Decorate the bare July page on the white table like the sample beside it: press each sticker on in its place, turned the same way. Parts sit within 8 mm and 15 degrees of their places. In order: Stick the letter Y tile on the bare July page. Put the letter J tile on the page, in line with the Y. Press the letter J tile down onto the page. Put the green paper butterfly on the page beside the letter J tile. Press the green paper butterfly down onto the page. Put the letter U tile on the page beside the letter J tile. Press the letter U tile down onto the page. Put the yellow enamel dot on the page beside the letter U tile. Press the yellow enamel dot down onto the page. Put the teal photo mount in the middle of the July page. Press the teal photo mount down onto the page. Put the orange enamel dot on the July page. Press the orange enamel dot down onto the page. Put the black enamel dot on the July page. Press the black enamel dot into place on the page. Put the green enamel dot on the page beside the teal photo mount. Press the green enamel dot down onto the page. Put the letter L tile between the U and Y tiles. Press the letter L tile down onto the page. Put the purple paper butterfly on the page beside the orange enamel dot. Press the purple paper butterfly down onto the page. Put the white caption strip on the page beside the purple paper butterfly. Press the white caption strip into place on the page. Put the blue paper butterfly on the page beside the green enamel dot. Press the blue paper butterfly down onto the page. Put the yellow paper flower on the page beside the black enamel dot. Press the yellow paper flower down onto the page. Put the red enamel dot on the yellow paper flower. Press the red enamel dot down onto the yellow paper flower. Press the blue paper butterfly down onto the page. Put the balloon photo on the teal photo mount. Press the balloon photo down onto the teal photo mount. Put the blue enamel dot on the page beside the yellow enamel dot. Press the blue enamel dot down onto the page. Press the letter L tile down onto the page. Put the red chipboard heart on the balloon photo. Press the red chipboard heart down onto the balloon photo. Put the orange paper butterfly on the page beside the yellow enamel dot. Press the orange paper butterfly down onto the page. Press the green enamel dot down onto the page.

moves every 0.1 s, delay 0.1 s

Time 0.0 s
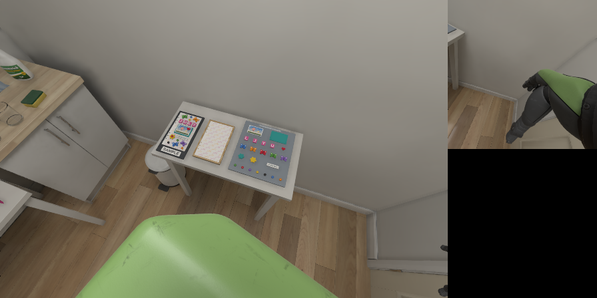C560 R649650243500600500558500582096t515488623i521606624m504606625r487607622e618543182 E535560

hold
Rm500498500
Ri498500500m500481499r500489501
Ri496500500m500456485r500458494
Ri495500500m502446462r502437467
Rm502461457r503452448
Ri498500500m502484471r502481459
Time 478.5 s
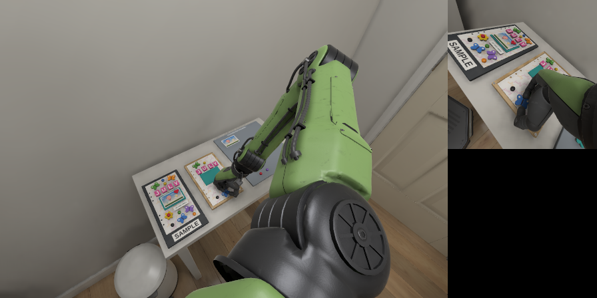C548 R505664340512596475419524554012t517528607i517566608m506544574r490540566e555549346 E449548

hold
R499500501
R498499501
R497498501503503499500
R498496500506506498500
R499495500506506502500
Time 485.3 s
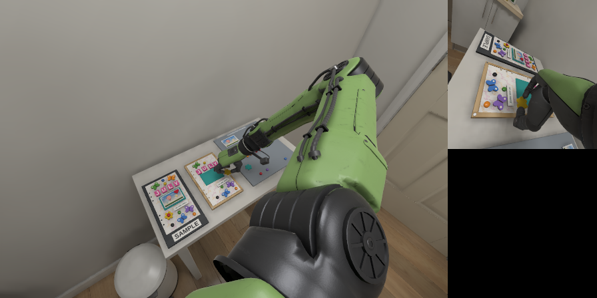C548 R503657358495600506401495489013t518527607i518565608m507545564r490543556e567552340 E449548

R471488472510505497500i501490495
R480487475510505498500t499506497i500492497
R487487479509505498500t499503498i500495498
R494489485507505498500
R498492491505504498500t500504498i501494497m500500501r500500501
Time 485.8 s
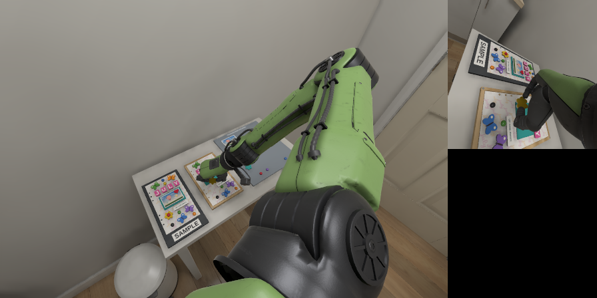C548 R491651345501597522400502498013t517527607i517565609m507545563r490543556e563549342 E449548

R499496496t500503498
hold
hold
R500501500r500499500
R500506500e501507500
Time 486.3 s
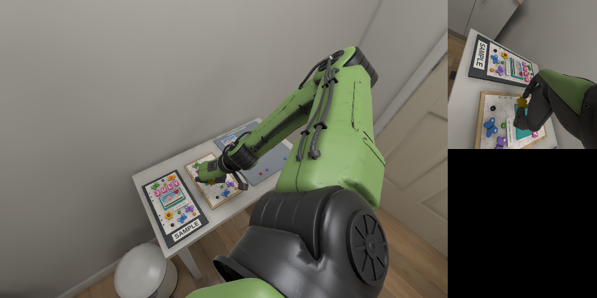C548 R491649344503597525400503501013t517527607i517565608m506545564r490543557e563548342 E449548

R500513500e501514500
R500521500e501520499
R499524500e501523499
R499523500e500523500
R498518499e498519501
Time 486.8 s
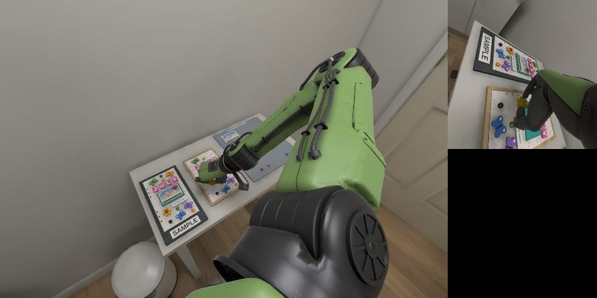C548 R491650344503597525400503501013t517527607i517565608m506545564r490542557e563548342 E449548

R499510499e499511501
hold
hold
hold
R500500500
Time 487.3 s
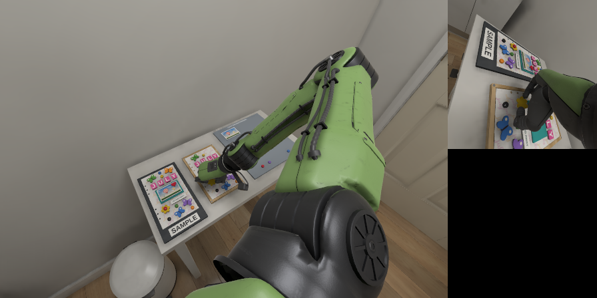C548 R491649344503597525400503501013t517527607i517565608m506545564r490542557e563548342 E449548

hold
R500503500497498501500
R500506501494496501500
R500506501492495501500
R500504501491495502500t499503498i501495498
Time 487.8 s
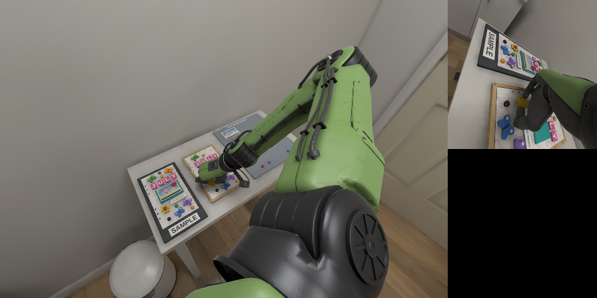C548 R490651344501598518400502496013t517527607i517565608m506545564r490542557e562548343 E449548

R500501500493497502500t500501499i501498499
R500500500t500499500i500501500
Rt500498500i500502500
Rt500496500i499503500
Ri499505500m500499503r500499503
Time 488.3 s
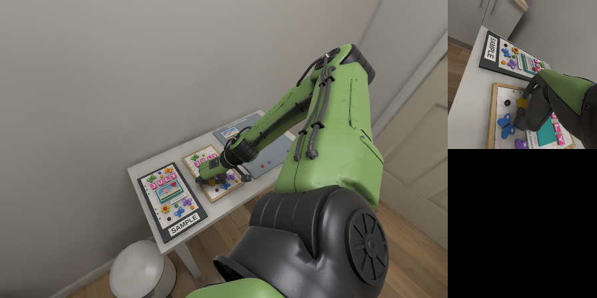C548 R490652344499599512400500493016t517525607i517567608m506545564r490542557e561547343 E449548

Rt500499500m500500506r500499505
Ri500502499m500500506r500499506
Ri500500499m500500506r500499505
R500499499504502499500m500499504r500499504
R500497499508505498500t500502499i500498500m500499503
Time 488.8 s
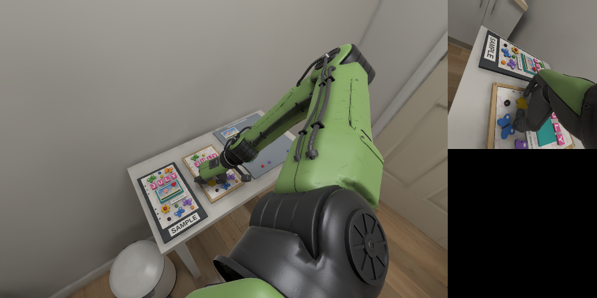C548 R490652344500599514400500494019t517524607i517570608m506544573r490540565e562548343 E449548

R501496498507508498500i500499500
R501497498503510500500t500504499i501497499m500500499r500500499
R502498498499511501500t500503500i500497500m500500501r500500501
R502499499498512502500t500501499i501497499m499500500r500501500
R502499498498511502500t500498500i500500501m500500501r500500501
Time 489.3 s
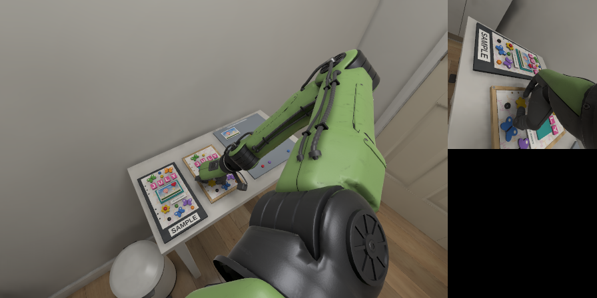C548 R491650343503598519401501511013t517527606i517567607m506543574r490540566e564549342 E449548

R502499498497510501500t500499500i500499500
R502499499497510501500t500499501i500500501
R501499499497510501500t500502500i500498499
R502499498497512502500t500501500i500499500
R503500498496515503500t500501500i499500500
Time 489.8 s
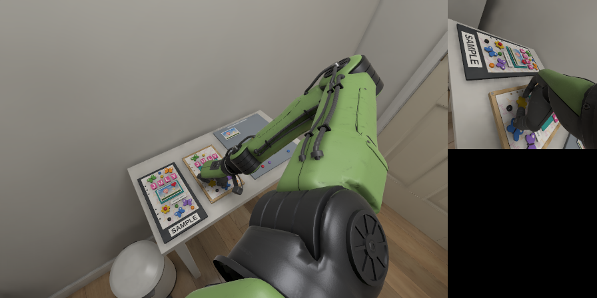C548 R492650342503599513405499530013t517527606i518566607m507543574r490540566e566551341 E449548

R503500498495517503500i500501500
R502500498494517503500
R502500498494516504500
R503500499494515504500
R503500499494514503500
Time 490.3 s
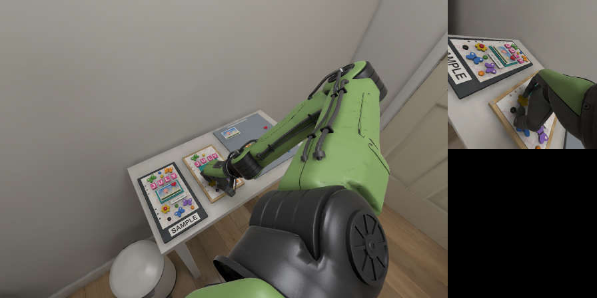C548 R494650341498600501420498560012t517528606i518566607m507543574r490540566e569554339 E449548

R503501499494513503500
R501502499496509502500
R501502499
hold
hold
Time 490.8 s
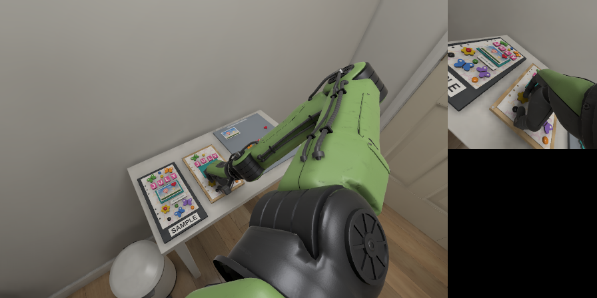C548 R495651340495600495429500570012t517528606i518566607m507543574r490540566e569554339 E449548

R500501500499499500500
hold
R500502500498499499500
R500503500497499499500
R500502500498499499500
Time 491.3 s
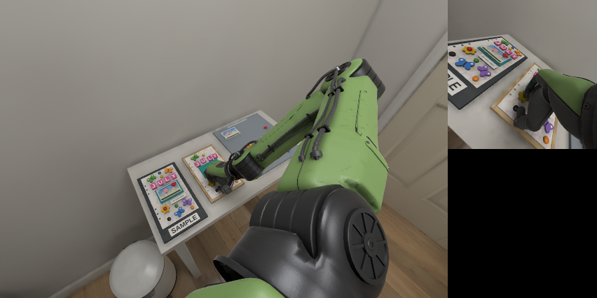C548 R494651340496600493428502569012t517528606i518566607m507543574r490540566e567553340 E449548

Ri500500501
hold
hold
hold
R500499500501500500500i499500502
R500497500502501501500i499501502
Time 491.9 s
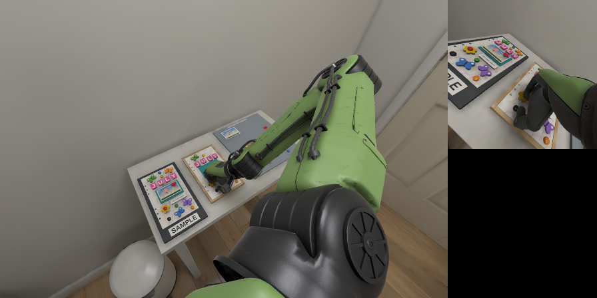C548 R494651340496600492428503569012t517528606i518566607m507543574r490540566e566552341 E449548

R501498500502501501500
hold
R500501500499499499500i500500499
R499502500498499499500
R499502500498499499500
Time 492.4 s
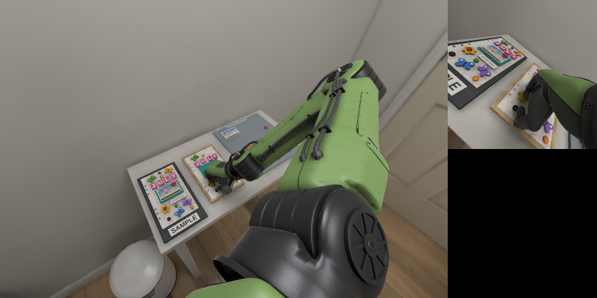C548 R494651340496600493428502569012t517528606i517566608m507543574r490540566e566552340 E449548

hold
R501499500501500501500
R501497500503501501500
R501497499503502501500
R498498501501501500500t500498500i500502500
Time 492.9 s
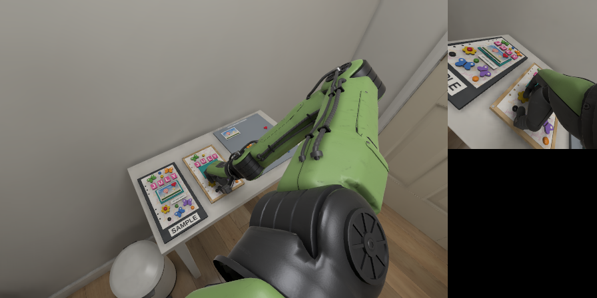C548 R495651340495600495428500570012t517528606i517566608m507543574r490540566e569554339 E449548

R491498508497498498500
R485499513494495497500
R488502510494497496500
R496504503496499496500
R501503499498501497500
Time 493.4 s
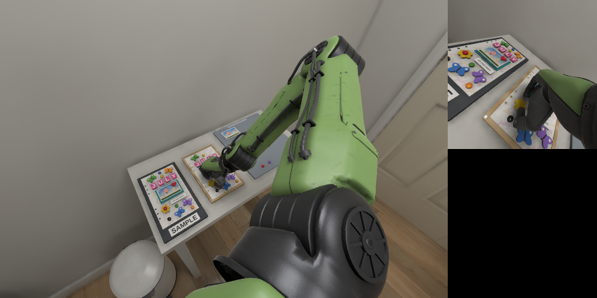C548 R491651344500599488426508567015t517526606i517568608m507543574r490540566e552542347 E449548

R502501499
R502501499
R502500498500498501500
hold
hold
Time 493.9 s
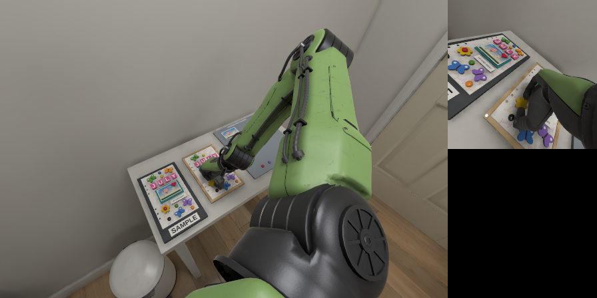C548 R491652343501599487426510567015t517526606i517568608m507543574r490540566e551543347 E449548

hold
hold
R500500500
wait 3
R501500499
hold
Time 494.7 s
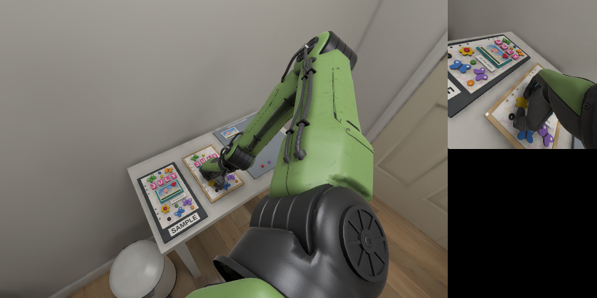C548 R491652343501599487426509566015t517526606i517568608m507543574r490540566e552543346 E449548

hold
hold
R500500500500499501500
hold
hold
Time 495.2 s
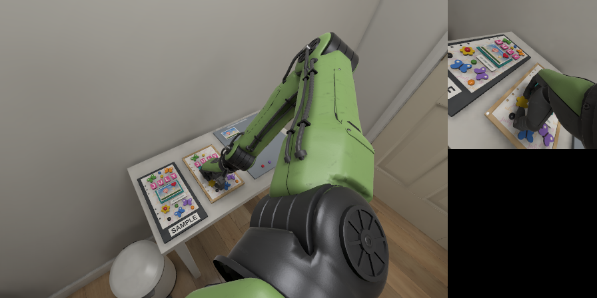C548 R492652343501599487425509566015t517526606i517568608m507543574r490540566e554544346 E449548

hold
hold
R499499500500501499500
R498498501500502499500
R498497501501501500500
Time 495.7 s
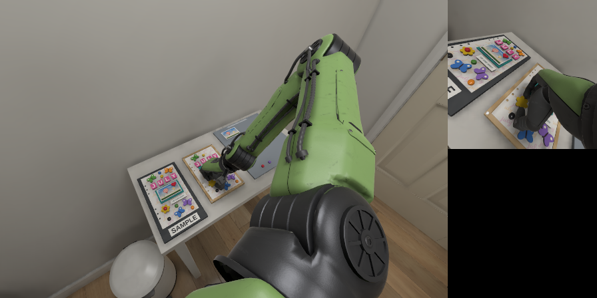C548 R491652343501599487426509566015t517526606i517568608m507543574r490540566e552543347 E449548

R499496501501500502500
R501495501502501505500
R501495500503502506500
R501495499504502503500
R500494499504502500500
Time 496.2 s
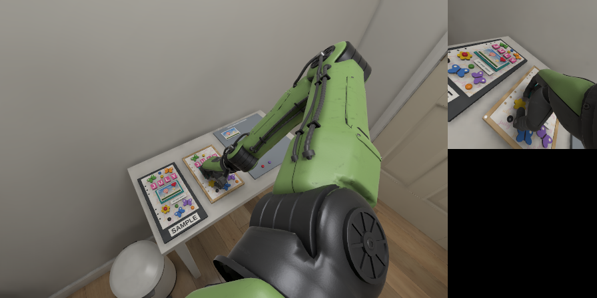C548 R491650344495599490427503568015t517526606i517568608m507543574r490540566e561547343 E449548

hold
R499498500501501500500
R500500500
hold
hold
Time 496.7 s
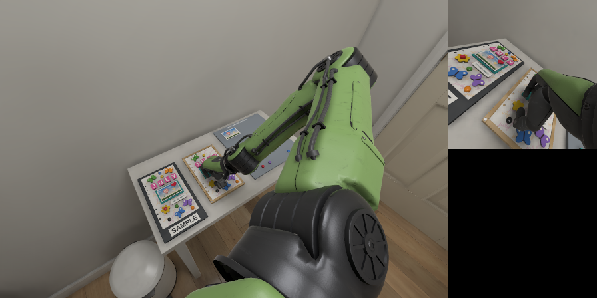C548 R491648344494600495428500570015t517526606i517568608m507543574r490540566e562548342 E449548

R499495500e499495500
R500489500e499488500
R501482500e500482500
R501476499e500478500
R500471499e499476500
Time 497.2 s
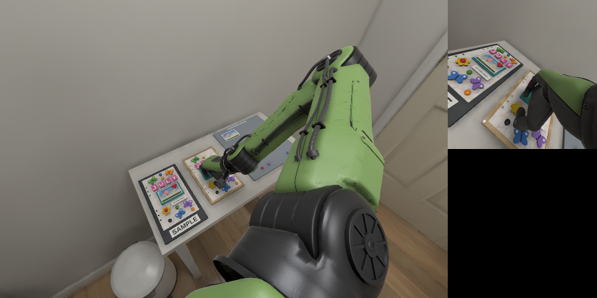C548 R491648344494600495428500570015t517526606i517568608m507543574r490540566e562548343 E449548

R500472500e499477500
R502475501e500478500
R502477501e500478500
R502476501e500478500
R502475500e500478500
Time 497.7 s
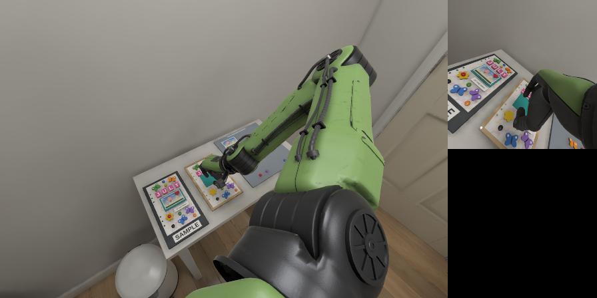C548 R490647343494600496429499570015t517526606i517568608m507543574r490540566e562548343 E449548

R502477500e500479500
R502483500e501480500
R502491500e501489500
hold
R499500500
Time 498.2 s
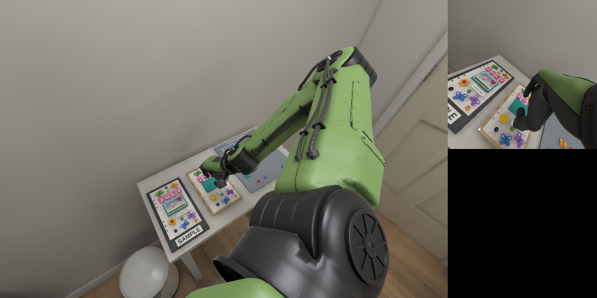C548 R491648344495600495428500570015t517526606i517568608m507543574r490540566e563549342 E449548

hold
hold
R499502502499498500500t500501500i500498500
R500506505497497501500
R504512509494496502500t500504499i500496499m500500498r500500498
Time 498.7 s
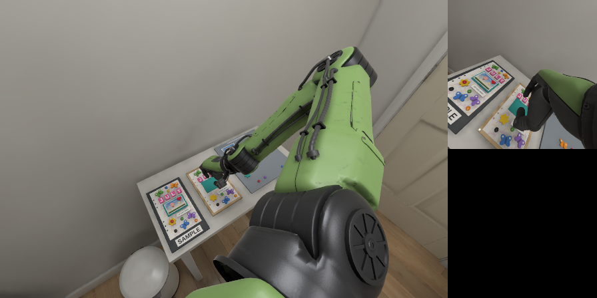C548 R491649344494600493427501568014t517526606i517567608m507543574r490540566e562548343 E449548

R508516512493494502500t500502500i500499500m499500500r499500500
R515519514492493503500t500503499i501497499m500500499r500500499
R521520515491494503500t500501500i500498500m500500501r500500501
R529521515491494503500
R534519515492494503500t501504499i501495498m500500498r500501498
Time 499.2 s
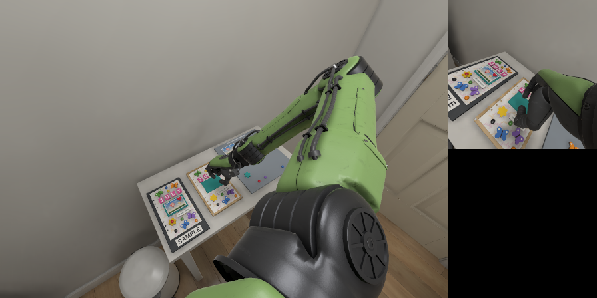C548 R497657350491598480421506561009t517530605i518564607m506543573r490540565e567552340 E449548

R538517515493495503500t500501500i500499500m500501500r500501500
R541515513495497503500t500500501i500501501m500500501r500500501
R543513512497498502500
R543511510499499502500m500500501
R543512509501500501500
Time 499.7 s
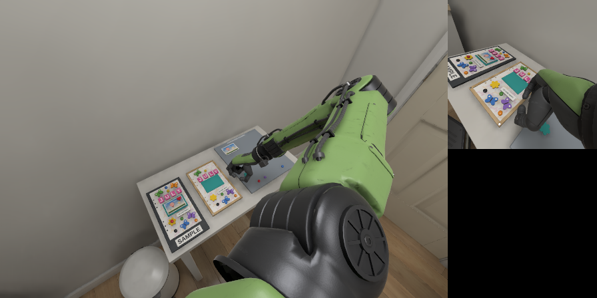C548 R520667358488594468416507553008t518531606i518563608m506543574r490540566e577561333 E449548

R542513508503502500500
R537514506505503499500
R529513504505503498500
R519510502505503498500
R511507501504503498500
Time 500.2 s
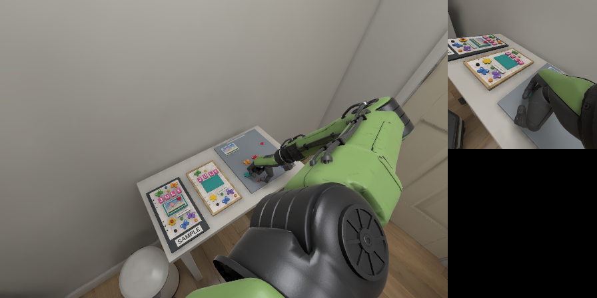C548 R540674361487596474418504557008t518531606i518563608m506543574r490540566e584568325 E449548

R505504500
R501501500
hold
hold
R495507503505503497500
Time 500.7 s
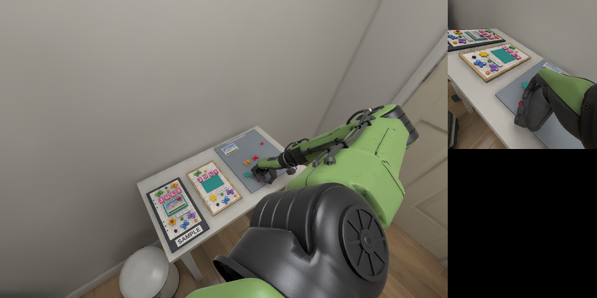C548 R542676362488597478419503559008t518531606i518563608m506543574r490540566e585569324 E449548

R492512504510507494500
R494511502509506495500
R497508500506504498500
R500506500504502499500
R500503500503501500500
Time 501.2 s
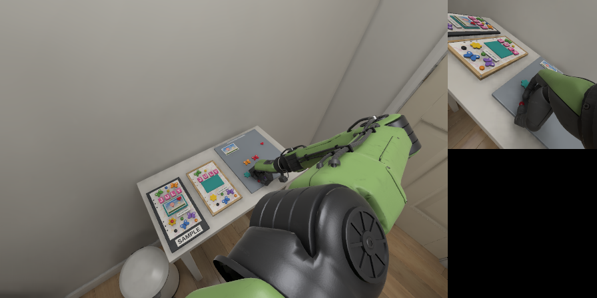C548 R540680363493599490424501565008t518531606i518563608m506543574r490540566e587573320 E449548

hold
hold
R500500500
Rt500505500i500495500
hold
